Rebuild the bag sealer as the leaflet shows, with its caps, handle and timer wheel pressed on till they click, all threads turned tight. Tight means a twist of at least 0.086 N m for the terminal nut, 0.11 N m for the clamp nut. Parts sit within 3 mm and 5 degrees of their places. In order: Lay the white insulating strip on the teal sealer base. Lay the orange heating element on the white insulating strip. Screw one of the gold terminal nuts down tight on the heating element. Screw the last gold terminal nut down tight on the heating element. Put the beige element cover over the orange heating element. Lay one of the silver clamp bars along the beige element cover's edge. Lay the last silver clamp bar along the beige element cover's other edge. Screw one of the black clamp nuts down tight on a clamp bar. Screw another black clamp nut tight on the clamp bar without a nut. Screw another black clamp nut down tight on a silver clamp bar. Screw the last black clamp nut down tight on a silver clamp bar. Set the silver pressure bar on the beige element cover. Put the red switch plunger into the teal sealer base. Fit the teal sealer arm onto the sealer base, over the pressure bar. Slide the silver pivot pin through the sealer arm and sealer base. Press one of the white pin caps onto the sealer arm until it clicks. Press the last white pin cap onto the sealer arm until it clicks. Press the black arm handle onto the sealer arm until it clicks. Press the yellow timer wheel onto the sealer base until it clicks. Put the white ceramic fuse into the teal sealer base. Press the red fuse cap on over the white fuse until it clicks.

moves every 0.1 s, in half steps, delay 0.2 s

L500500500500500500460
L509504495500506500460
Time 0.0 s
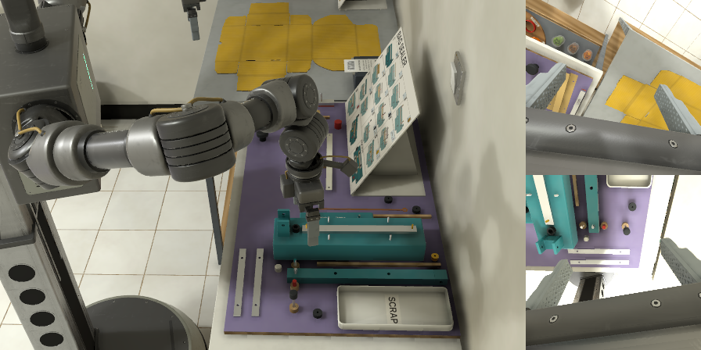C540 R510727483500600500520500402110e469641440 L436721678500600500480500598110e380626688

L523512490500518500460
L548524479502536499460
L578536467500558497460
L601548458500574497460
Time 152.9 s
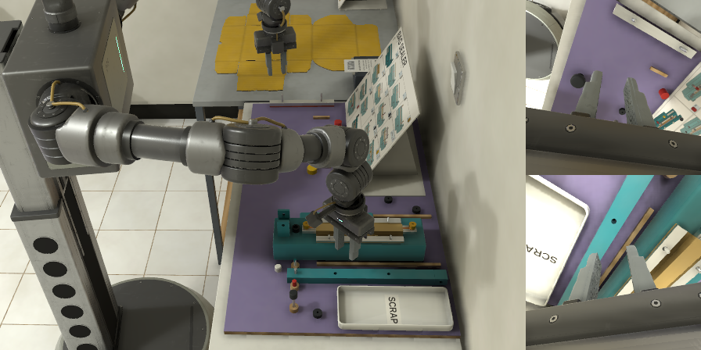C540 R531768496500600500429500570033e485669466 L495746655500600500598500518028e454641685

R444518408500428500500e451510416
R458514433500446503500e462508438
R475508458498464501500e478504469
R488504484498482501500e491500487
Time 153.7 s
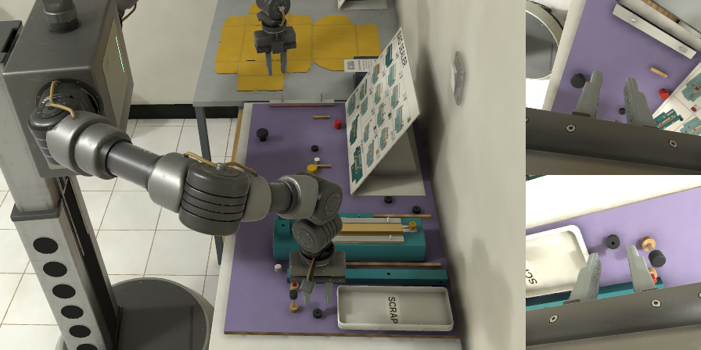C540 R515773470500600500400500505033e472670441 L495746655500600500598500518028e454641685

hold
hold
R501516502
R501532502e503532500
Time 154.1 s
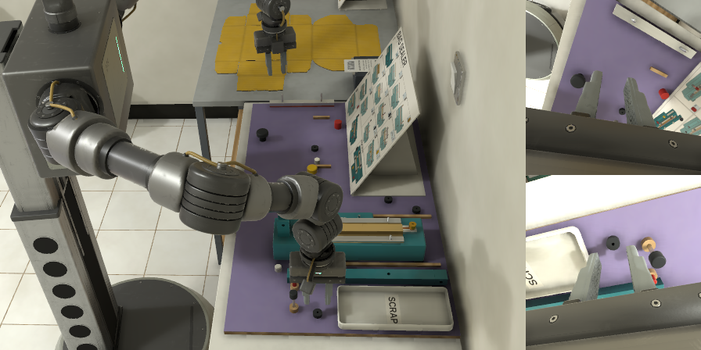C540 R515774470500600500400500505033e472670441 L495746655500600500598500518028e454641685

R500546500e502544499 Le500500500
R502546499502500499500
R500536500
R498522501
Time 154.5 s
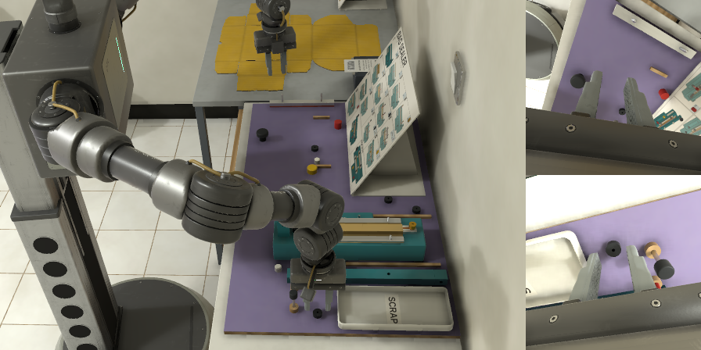C540 R515780470499600500400499505033e473675442 L495746655500600500598500518028e454642685

R498510501
hold
hold
R500500500500500500467
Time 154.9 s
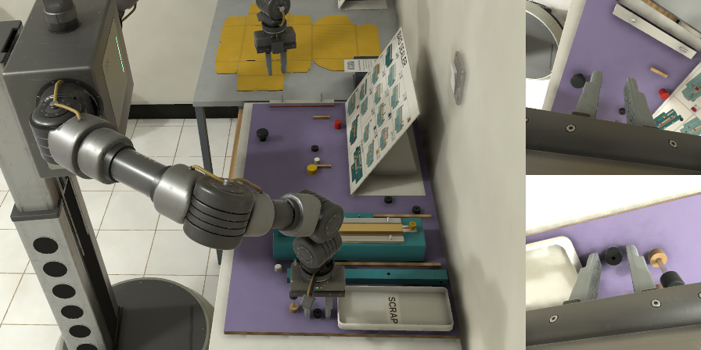C540 R515785470500600500400500505033e473679442 L495746655500600500598500518028e454641685

hold
hold
hold
hold
hold
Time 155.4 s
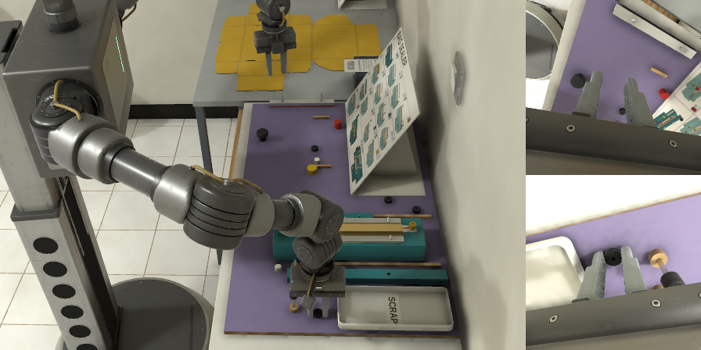C540 R515785470500600500400500505020e473679442 L495746655500600500598500518028e454641685

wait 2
R500486500
R501470504500498500500
R507454526500486500500
R512446553500468500500
R520446581498452501500
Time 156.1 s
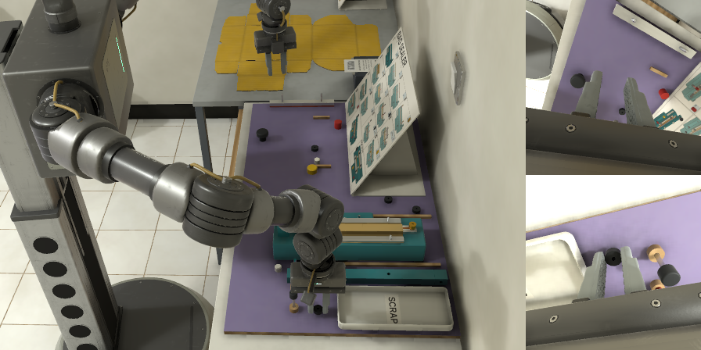C540 R515781471500600500400500504020e473678442 L495746655500600500598500518028e454641685

R525450600498440501500
R526454607500436500500
R525456605500436500500
R524458601500438500500
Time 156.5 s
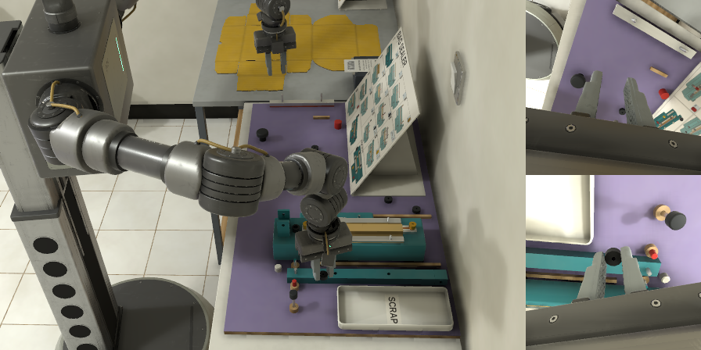C540 R520770488500600500405500468020e479670451 L495746655500600500598500518028e454641685

R522460589500446500500
R517472565500460500500
R513482542502474499500
R504492520
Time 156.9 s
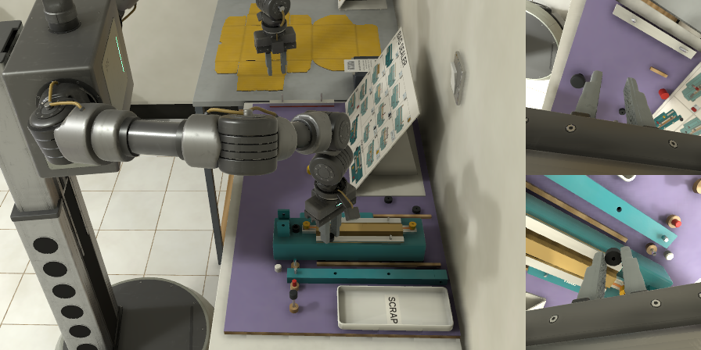C540 R524762508500600500426500433020e485664468 L495746655500600500598500518028e454641685

hold
R499500498500500500500
hold
hold
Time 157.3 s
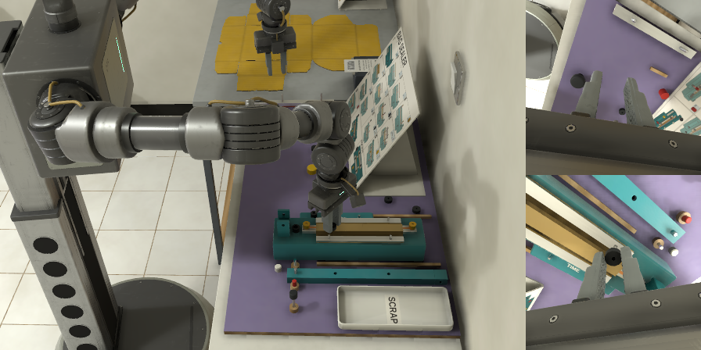C540 R525760511500600500431501427020e487662472 L495746655500600500598500518028e454641685

R495512504500494500500
R491524505498488501500
R491526502498490501500
R496520501500494500500
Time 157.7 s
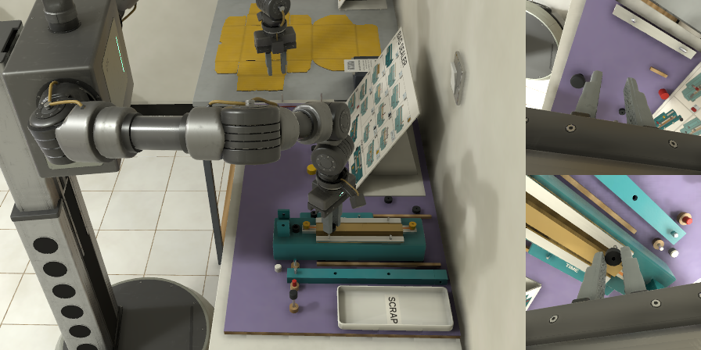C540 R525762512500600500434500425020e487663472 L495746655500600500598500518028e454641685

R498514501
R498514501
R500516500
R500518500
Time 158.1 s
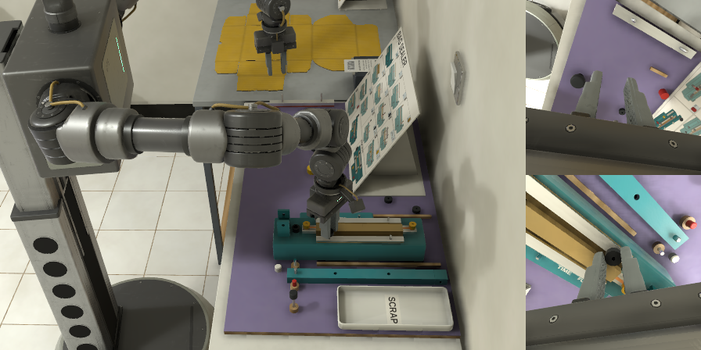C540 R524766512500600500437500423020e487665473 L495746655500600500598500518028e454641685

R502512499
hold
hold
hold
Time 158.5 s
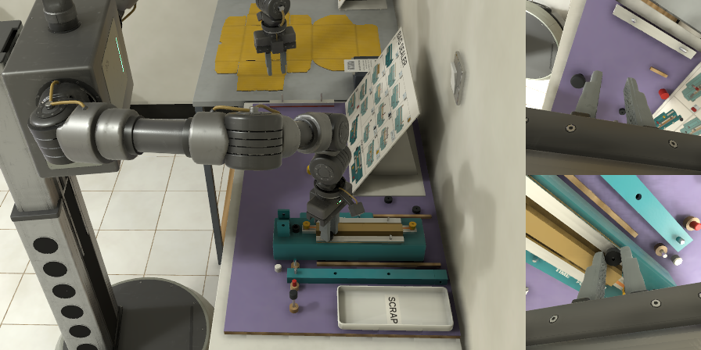C540 R524768512500600500437500423020e488667474 L495746655500600500598500518028e454641685

R500504497500550500500
R500504497499600498500
R500504497499626498500
R500504497500626500500e499522490
R500504497500628500500
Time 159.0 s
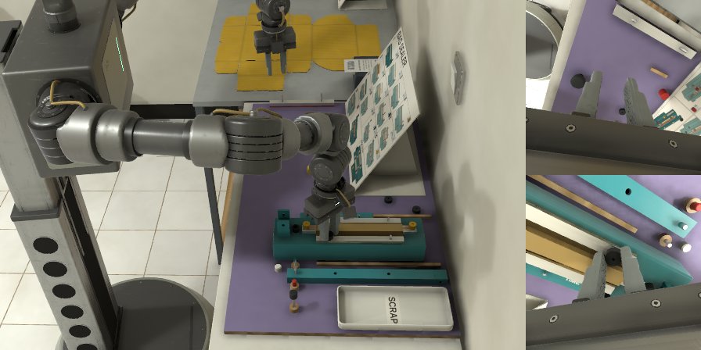C540 R524768512500600500415500447020e487669473 L495746655500600500598500518028e454641685

R499504498500626500500
R499504498500628500500e498520494 Le499500498
R499504498500626500500e500506497
R499504498500626500500e500500500 Le500498497
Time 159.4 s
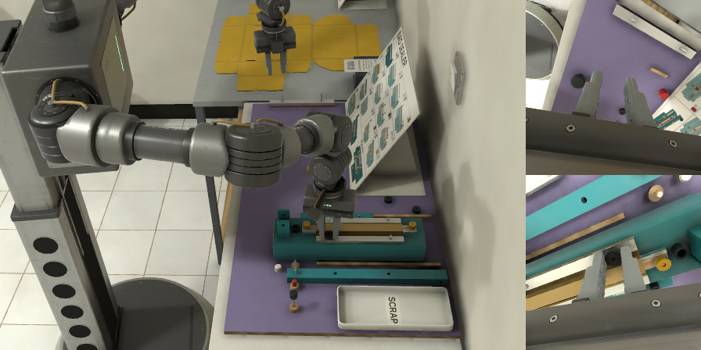C540 R524768512500600500406500533020e487674471 L495746655500600500598500518028e454641685

R499504498500628500500
R499504498500626500500e500504497
R499502498500628500500e500502500 Le498506504
R499502498500626500500e500496503 Le498508504
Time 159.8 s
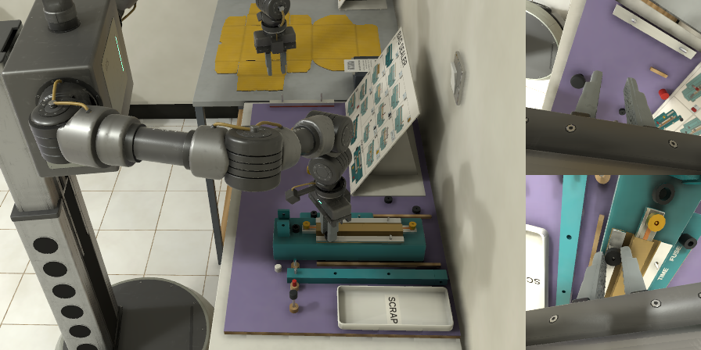C540 R524768513500600500467500594020e487675470 L495747655500600500598500518028e454641685

R500502500500626500500
R500502500500626500500e501500502 Le500500500
R500502500501626502500
R500502500501628502500e501498502 Le500500500
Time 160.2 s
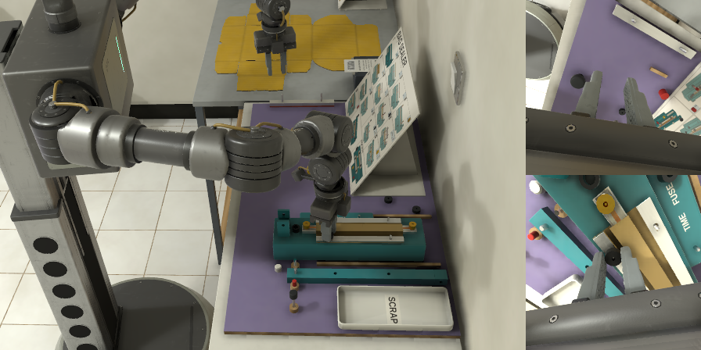C540 R524768513500600500553500585020e487675470 L495747655500600500598500518028e454642685

R500502500500626500500e500498500
R502502499500626500500e500496500
R502502499500626500500e502502499
R502502499500626500500e503500500
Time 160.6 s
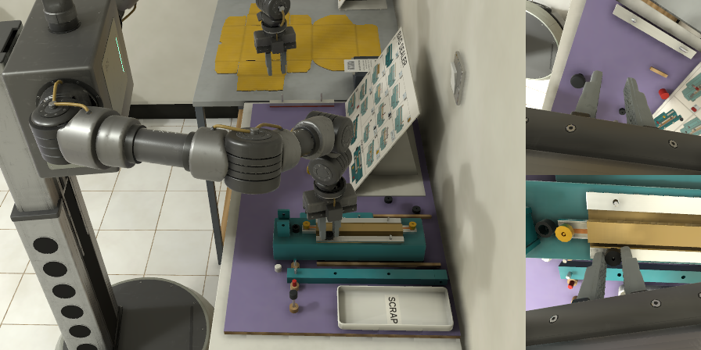C540 R524768513500600501599500511020e487675470 L495746655500600500598500518028e454642685

R502502499500626500500
R502502499500626500500e501504502 Le498500501
R500502497500626500500
R500502497500626500500e502504499
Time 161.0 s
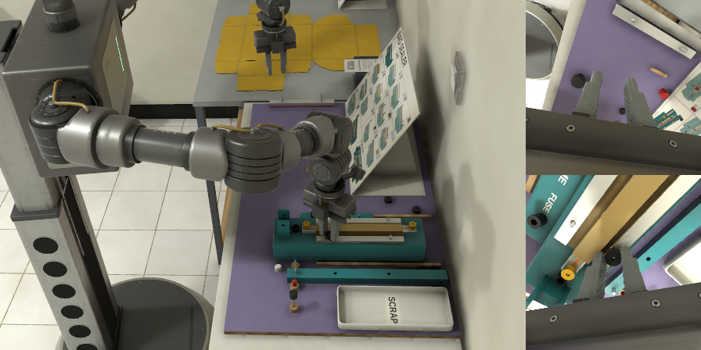C540 R524768513501600500571500429020e487676470 L495746655500600500598500518028e454642685

R500502497500618500500e503502500
R500502497500576500500
R502502499500530500500
hold
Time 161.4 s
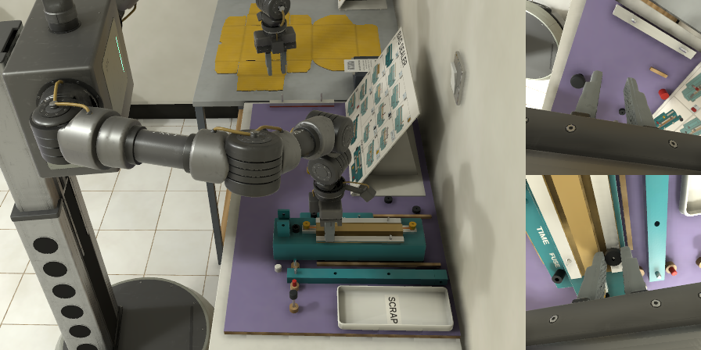C540 R524768513501600500490500400020e487677470 L495746655500600500598500518028e454642685

hold
R502502499500500500510
R502502499500500500506
hold
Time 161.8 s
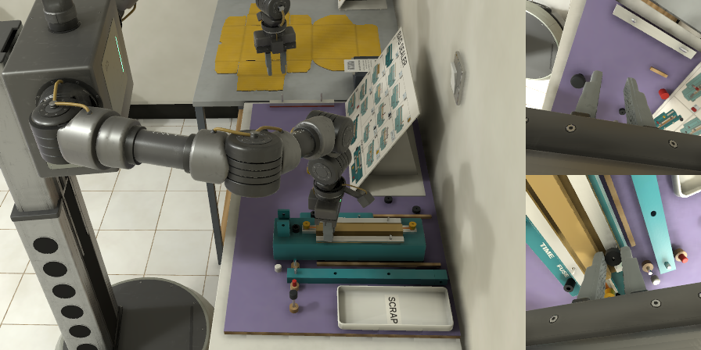C540 R524768513501600500477500403020e487677470 L495746655500600500598500518028e454642685

hold
R499500498500490500500
R497498500501450502500
R497498500501406502500e501476504
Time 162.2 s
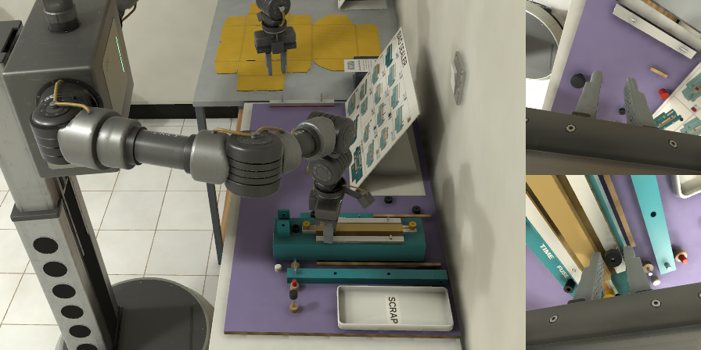C540 R524768512500600500477500403026e487677470 L495746655500600500598500518028e454642685

R500498500500382500500
R500498500500374500500
R500498503500374500500
R500500500500376500500e502472511
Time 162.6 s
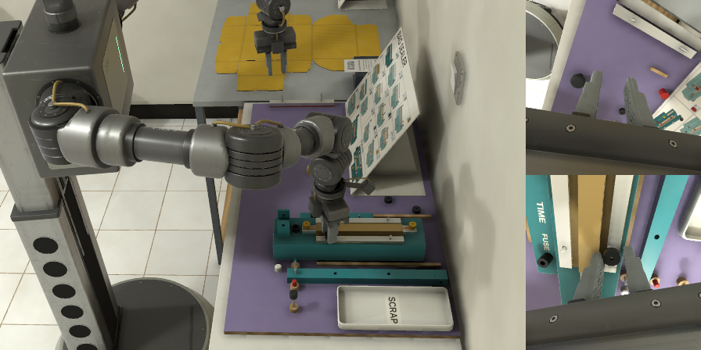C540 R524768512500600500542500409026e487673471 L495746655500600500598500518028e454642685

R500500500500376500500
R500498500500376500500
R500498500500376500500
R499500498500374500500e500492503
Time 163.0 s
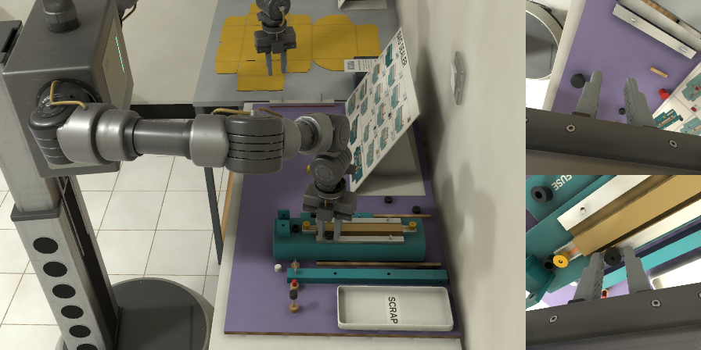C540 R524768512500600500597500475026e488668473 L495746655500600500598500518028e454642685

R500500500500376500500e499500496
R499500498500376500500e499508493
R500500500500376500500
R500500500500376500500e500500500
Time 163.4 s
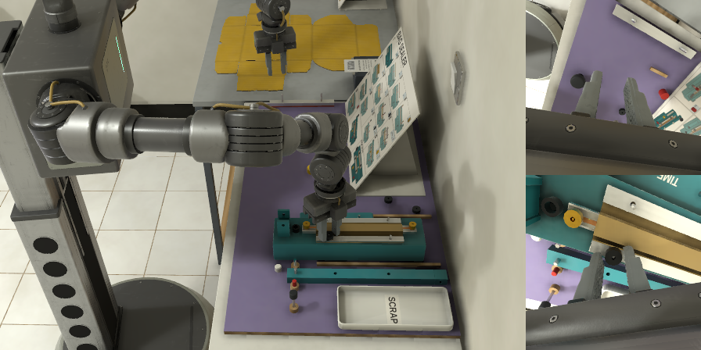C540 R524768512500600500580500560026e488666474 L495746655500600500598500518028e454642685

R500500500500376500500
R500500500500374500500e499498496
R500498500503376500500e499502496
R499500498501376502500e499502496
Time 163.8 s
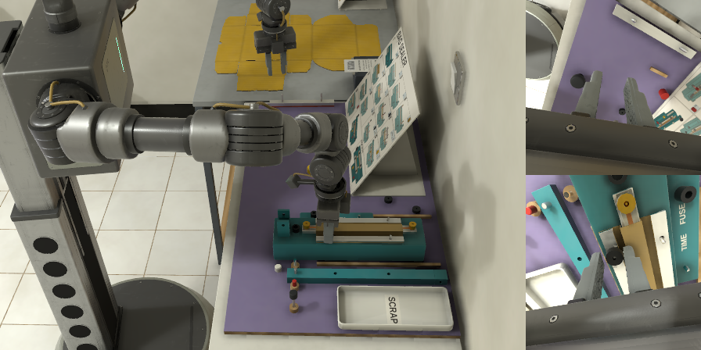C540 R524768512500600499504501600026e488666475 L495746655500600500598500518028e454642685

R500500500500376500500e500500500
R498500501500376500500e500502497
R498500501500376500500
R500500500500382500474e500500500
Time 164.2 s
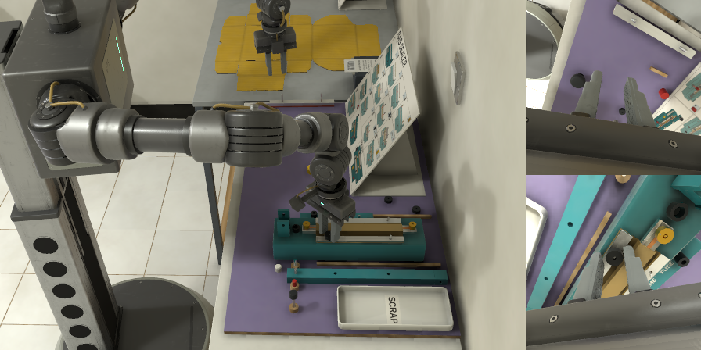C540 R524768512500600500426500567026e488666474 L495746655500600500598500518028e454642685

R500498500500426500500
R499500498500470500500
hold
R499500498500508500500
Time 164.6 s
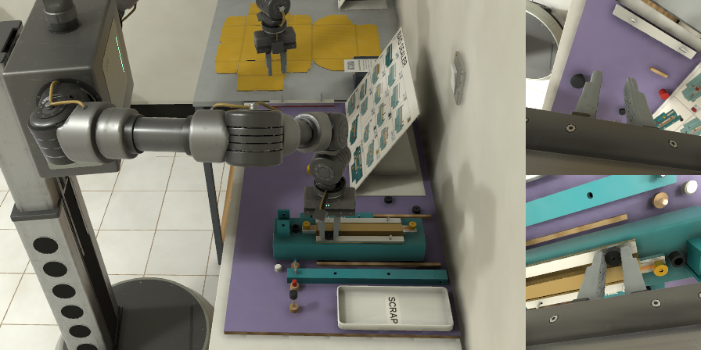C540 R524768513500600500400500506020e488666474 L495747655500600500598500518028e454642685

R500500500500550500500
R500500500500596500500
R500500500500622500500
R500500500500628500500
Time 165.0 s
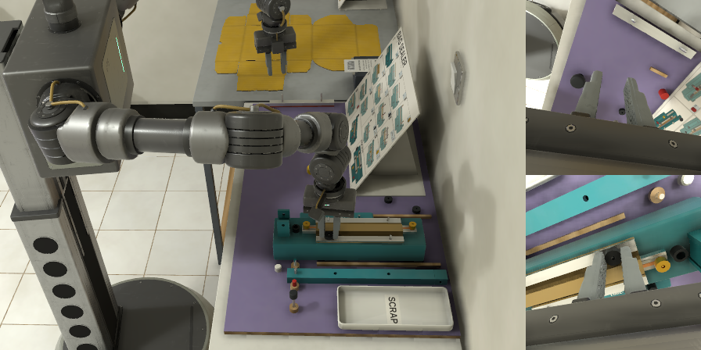C540 R524768513500600500404500527020e488667474 L495746655500600500598500518028e454642685

R502500499500626500500
R502500499500626500500
R500500497500626500500e499514493 Le500500500
R500500497500626500500
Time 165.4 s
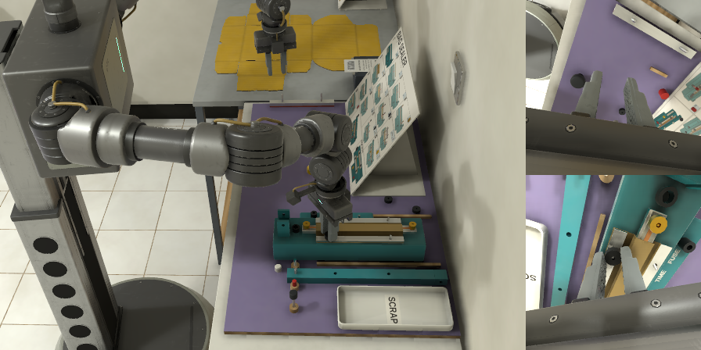C540 R524768513499600500462500592020e487673471 L495746655500600500598500518028e454642685

R502500499500626500500e499500498 Le500500500
R502500499499628498500e500498500 Le500500500
R500500497499626498500e500492503 Le500500500
R500500497500626500500
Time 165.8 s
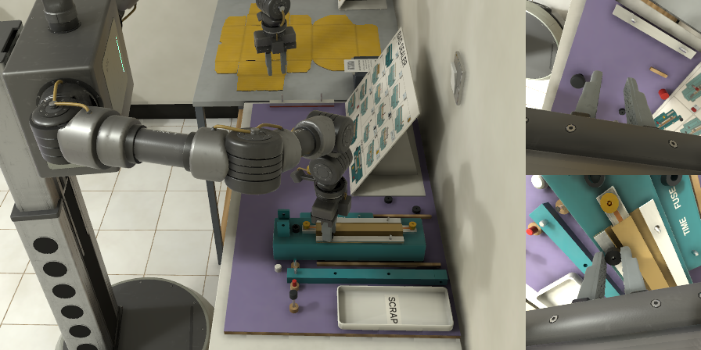C540 R524768513499600500549500587020e487676470 L495746655500600500598500518028e454642685

R500500497500626500500e500498500 Le500500500
R500500497500626500500e500496503 Le500500500
R500500497498626501500e504494505
R500500497498626501500e498504501
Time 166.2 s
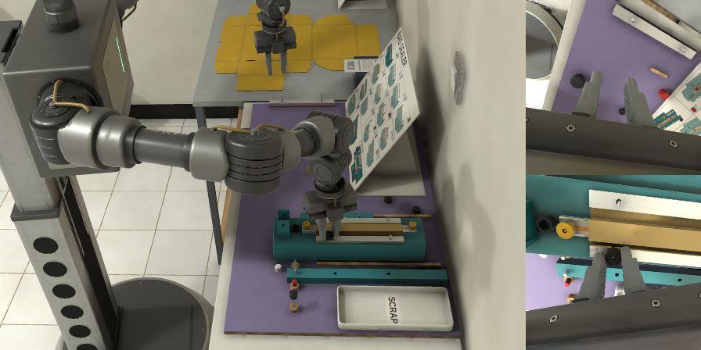C540 R524768513500600500599500517020e487676470 L495746655500600500598500518028e454642685

R500500497498626501500e500500503
R500500497500626500500e500496503 Le500502500
R500500497500626500500e501498502 Le502500499
R499500498500626500500
